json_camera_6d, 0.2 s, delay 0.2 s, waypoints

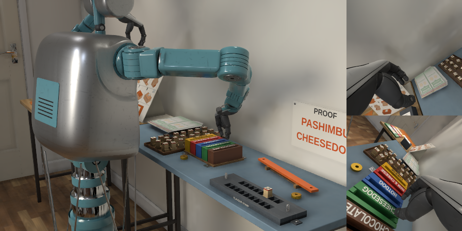R 203 74 1754, 12 94 32, -40 -25 88, 15, tips 15 26 125, 15 68 125, 6 43 74. L -168 -324 1981, 2 97 24, -77 17 -61, 39, tips 15 -19 124, 24 -74 125, 6 -74 125. Base. Camera 589, -3 -97 -24
{"right": {"position": [0.203, 0.074, 1.754], "rotation": [-0.909, 0.234, -0.343, -0.398, -0.252, 0.882], "gripper": 0.015, "thumb": [0.015, 0.026, 0.125], "index": [0.015, 0.068, 0.125], "middle": [0.006, 0.043, 0.074]}, "left": {"position": [-0.168, -0.324, 1.981], "rotation": [0.636, 0.172, -0.752, -0.771, 0.172, -0.613], "gripper": 0.039, "thumb": [0.015, -0.019, 0.124], "index": [0.024, -0.074, 0.125], "middle": [0.006, -0.074, 0.125]}, "base": [0.000, 0.000, 0.000]}

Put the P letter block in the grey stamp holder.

{"right": {"position": [0.191, 0.059, 1.819], "rotation": [-0.919, 0.226, -0.322, -0.375, -0.254, 0.891], "gripper": 0.014, "thumb": [0.014, 0.026, 0.125], "index": [0.015, 0.068, 0.125], "middle": [0.006, 0.044, 0.074]}, "left": {"position": [-0.168, -0.324, 1.982], "rotation": [0.636, 0.169, -0.753, -0.771, 0.174, -0.613], "gripper": 0.039, "thumb": [0.015, -0.019, 0.124], "index": [0.024, -0.074, 0.126], "middle": [0.006, -0.075, 0.125]}, "base": [0.000, 0.000, 0.000]}
